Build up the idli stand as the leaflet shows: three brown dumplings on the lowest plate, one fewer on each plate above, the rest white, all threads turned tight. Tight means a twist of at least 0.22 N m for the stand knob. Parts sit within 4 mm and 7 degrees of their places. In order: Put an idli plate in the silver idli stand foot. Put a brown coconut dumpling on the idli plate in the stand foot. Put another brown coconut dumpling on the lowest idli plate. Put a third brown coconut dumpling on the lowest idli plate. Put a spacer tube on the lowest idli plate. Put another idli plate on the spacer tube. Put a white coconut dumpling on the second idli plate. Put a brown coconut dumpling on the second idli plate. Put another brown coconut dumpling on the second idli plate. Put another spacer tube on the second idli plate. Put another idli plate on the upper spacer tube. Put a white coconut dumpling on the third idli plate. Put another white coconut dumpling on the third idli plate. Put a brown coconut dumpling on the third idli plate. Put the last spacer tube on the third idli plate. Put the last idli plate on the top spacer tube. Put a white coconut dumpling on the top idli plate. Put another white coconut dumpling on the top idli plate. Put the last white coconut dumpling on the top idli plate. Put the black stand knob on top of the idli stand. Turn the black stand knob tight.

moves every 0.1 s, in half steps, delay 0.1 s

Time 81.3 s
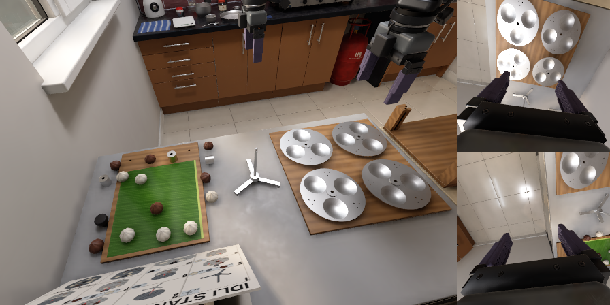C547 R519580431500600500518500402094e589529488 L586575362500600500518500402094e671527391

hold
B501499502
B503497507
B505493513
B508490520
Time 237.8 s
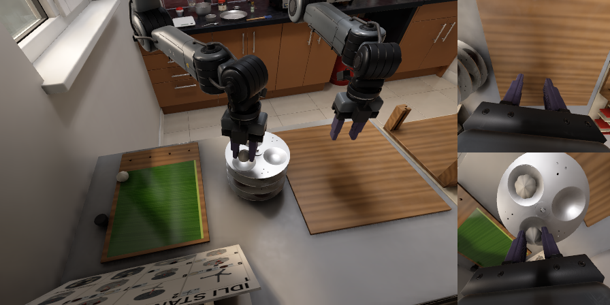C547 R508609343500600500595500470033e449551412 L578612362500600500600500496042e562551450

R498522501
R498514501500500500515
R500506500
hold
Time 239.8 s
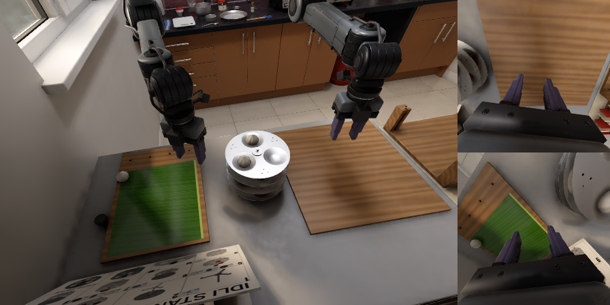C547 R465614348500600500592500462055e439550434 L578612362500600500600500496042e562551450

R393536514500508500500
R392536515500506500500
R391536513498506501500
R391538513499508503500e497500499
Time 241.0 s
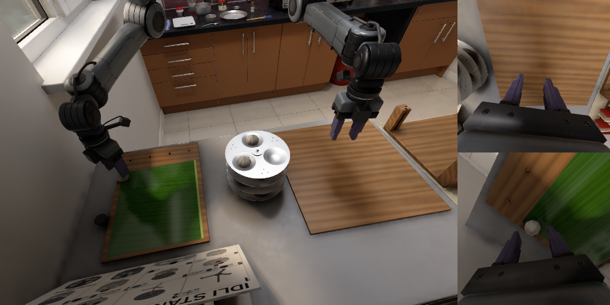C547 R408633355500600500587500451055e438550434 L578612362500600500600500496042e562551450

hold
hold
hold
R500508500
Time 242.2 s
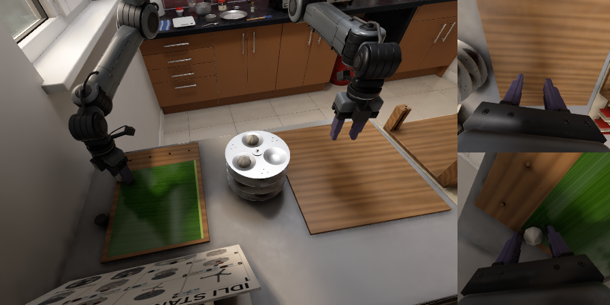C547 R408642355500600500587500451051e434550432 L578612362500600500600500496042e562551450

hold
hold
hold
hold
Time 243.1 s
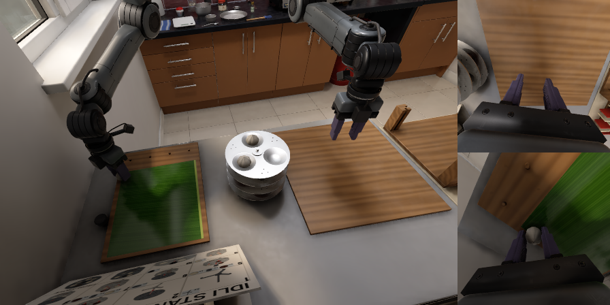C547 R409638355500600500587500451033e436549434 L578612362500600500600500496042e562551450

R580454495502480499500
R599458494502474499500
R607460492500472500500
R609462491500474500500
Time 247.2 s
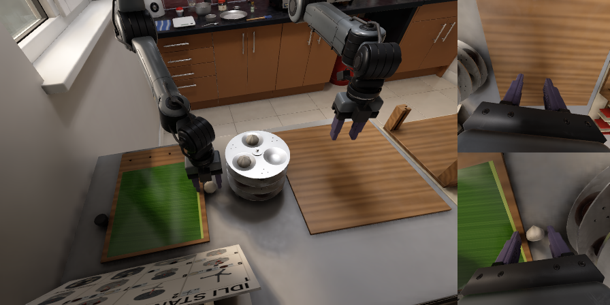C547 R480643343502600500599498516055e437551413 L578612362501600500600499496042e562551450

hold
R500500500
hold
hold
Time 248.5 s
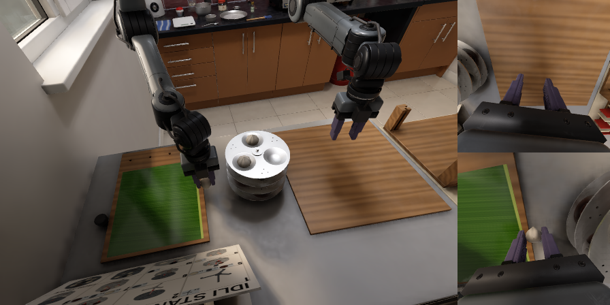C547 R477636343500600506596498528033e438551414 L578612362500600500600500496042e562551450

R455494495528446513500
R453496494528442517500
R451496495526442521500
R449496491524442522500
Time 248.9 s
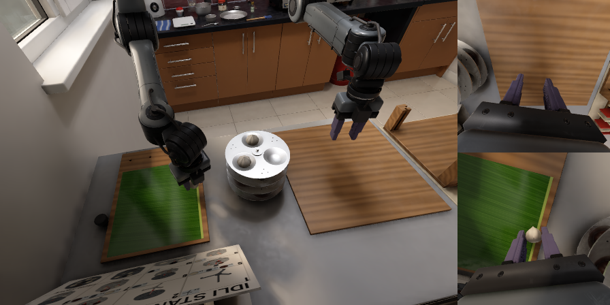C547 R467635342481595523576500566033e440550402 L578612362501600500600499496042e562551450

R448496490521442525500
R452496488518444527500
R456500488515450526500
R462506490511458522500
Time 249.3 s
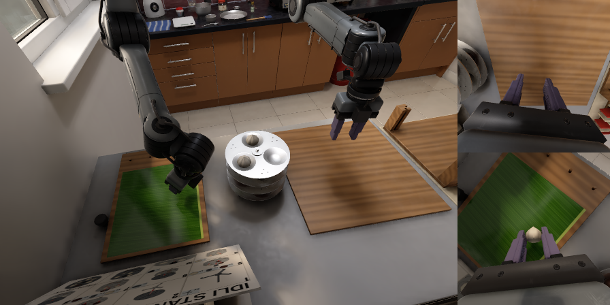C547 R456635340453586522542500591033e438546390 L578612362501600500600499496042e562551450

R477512494504474513500
R490514498503490505500
R499510498
R502504499500500500500
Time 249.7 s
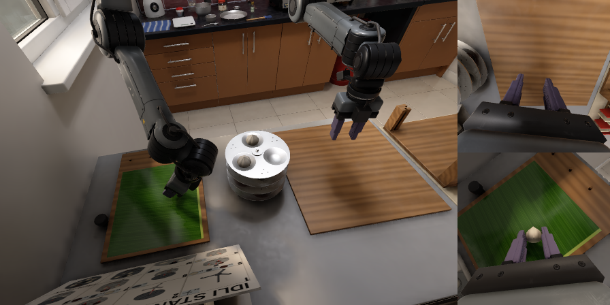C547 R452637339445582518530499595033e437544385 L578612362501600500600499496042e562551450

hold
hold
hold
R500506500
R500512500
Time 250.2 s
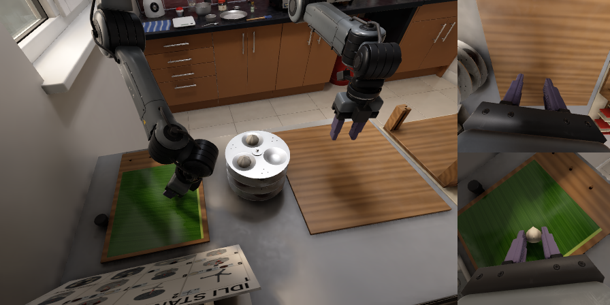C547 R453637339445582518530500595033e437544385 L578612362500600500600500496042e562551450

R500512500
R500512500500500500521
hold
hold
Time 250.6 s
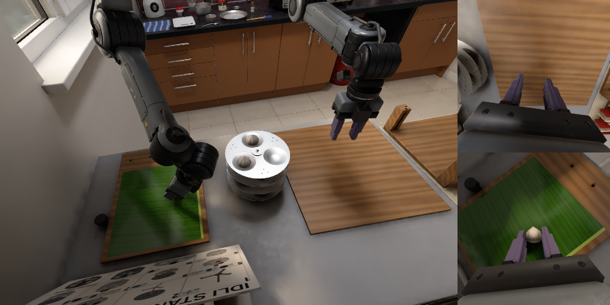C547 R452640339445582518530500595033e438544383 L578612362500600500600500496042e562551450

hold
hold
hold
R500498500
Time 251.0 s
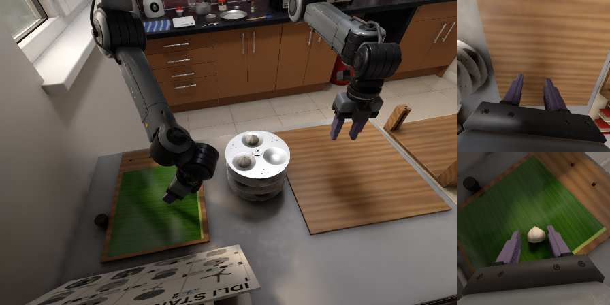C547 R453640339445582518530500595054e438544383 L578612362500600500600500496042e562551450

R500490500
R503482501498500496500
R503478501494500478500
R500476500487500460500
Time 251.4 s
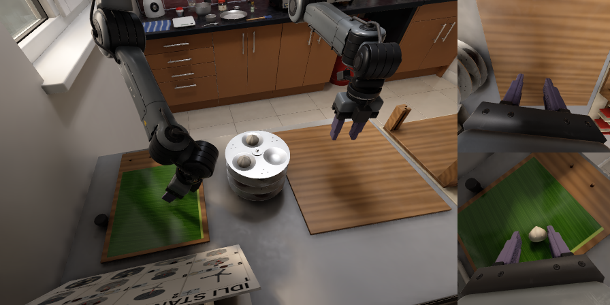C547 R453637339448584517530500595054e434545388 L578612362500600500600500496042e562551450

R494486501482500444500
R497496499479500435500e415500573
R502500499477500431500
R504498498478500428500
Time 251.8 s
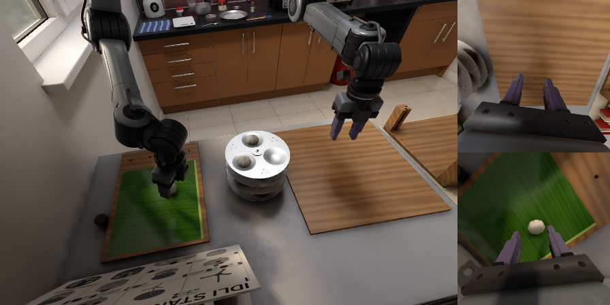C547 R453635339489599503530500595054e417546404 L578612362500600500600500496042e562551450

R504498500478500428500
R504498498477500429500
R503498496477500431500
R501498497481500438500
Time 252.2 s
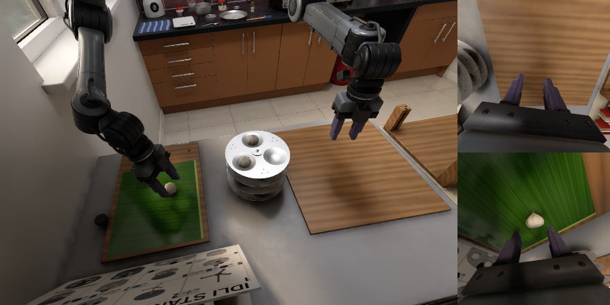C547 R454634339540591488530500595054e407543415 L578612362500600500600500496042e562551450

R499496498485502456500
R499496498490502474500
R500500500496500487500
R502500499
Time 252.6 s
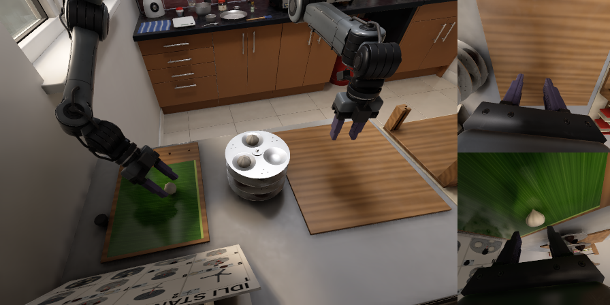C547 R454634338564574479530500595054e406543415 L578612362500600500600500496042e562551450

hold
hold
hold
hold
R498506505496496493500
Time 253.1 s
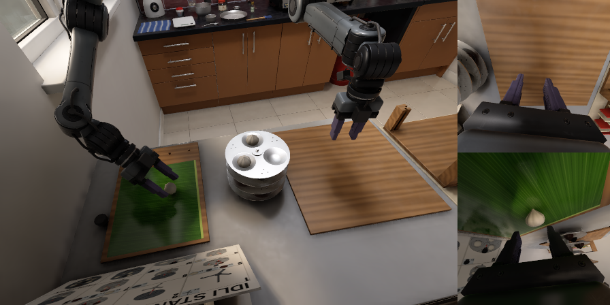C547 R454634338565573480530500595054e406543415 L578612362500600500600500496042e562551450

R494512510496492487500
R491520513496490482500
R491526513494488478500
R494526510496492487500
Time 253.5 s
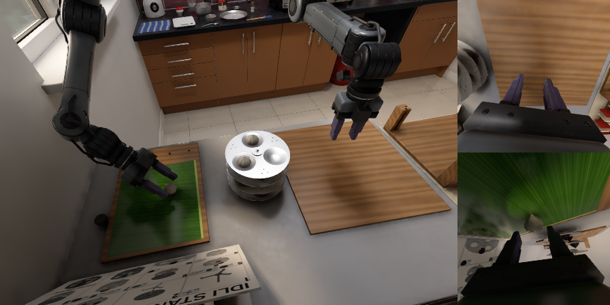C547 R453637341574565482524500597054e406542405 L578612362500600500600500496042e562551450

R496518502500498496477
hold
R500504500
hold
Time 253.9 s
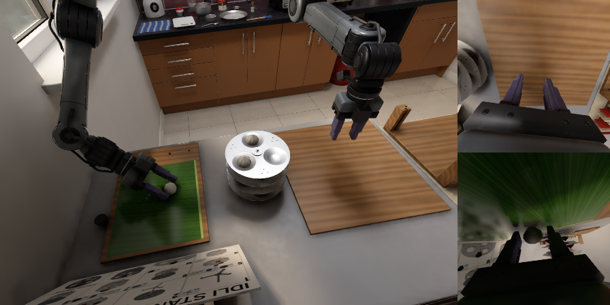C547 R452640341577561483522500598054e408542400 L578612362501600500600499496042e562551450

hold
hold
hold
hold
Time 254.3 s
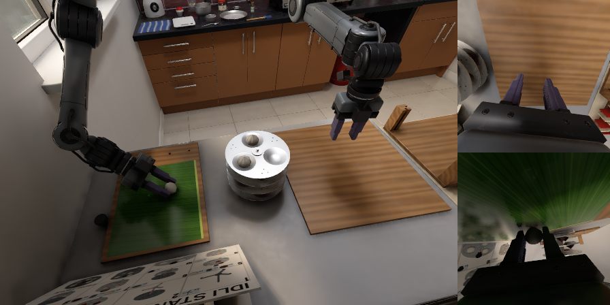C547 R452641341577562483522500598034e408542400 L578612362500600500600500496042e562551450

hold
hold
R500498500
R500490500
R497482499499498503500
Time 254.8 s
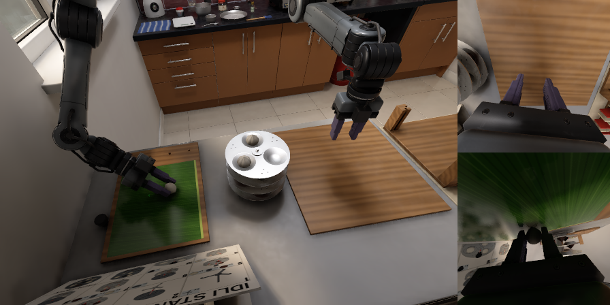C547 R452640341577562483522500598032e407542402 L578612362500600500600500496042e562551450

R490478498503494519500
R481480498508490539500e479496544
R472488498509486556500e480494528
R467498496509482564500
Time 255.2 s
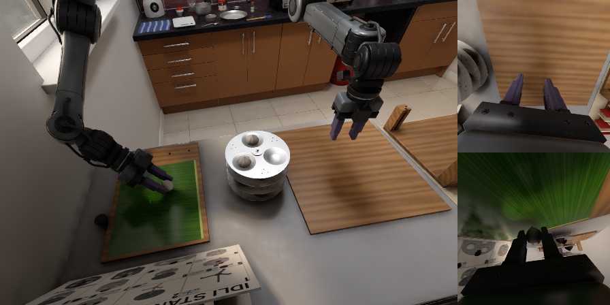C547 R449636341563577490516500599032e403541409 L578612362500600500600500496042e562551450

R463502493507482570500
R463500492506482571500
R463500493504482572500
R463500492502484572500
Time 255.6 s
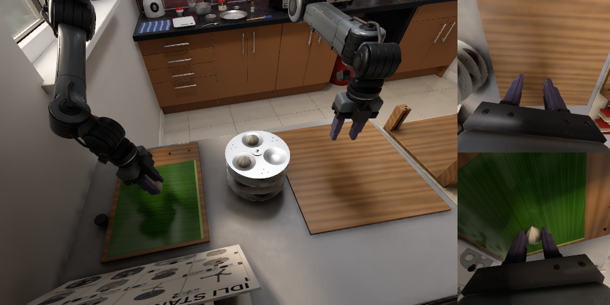C547 R441636340517599499502500600032e402539404 L578612362501600500600500496042e562551450

R466502494498486572500
R471504496496486573500
R472504498496486573500
R473502495495486572500
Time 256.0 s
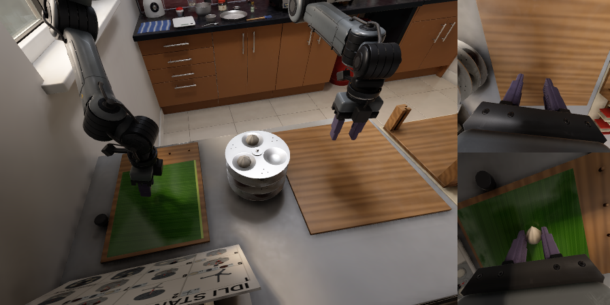C547 R434636339463593496491500600032e408540394 L578612362501600500600499496042e562551450

R475502494493488568500
R478502495491490560500
R487508495492492539500
R492514497496496520500
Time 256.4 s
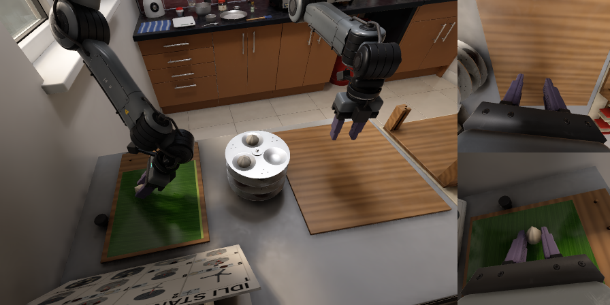C547 R429637338426566487483500599032e420540383 L579612362501600500600499496042e562551450

R495510498
R499504498
hold
hold
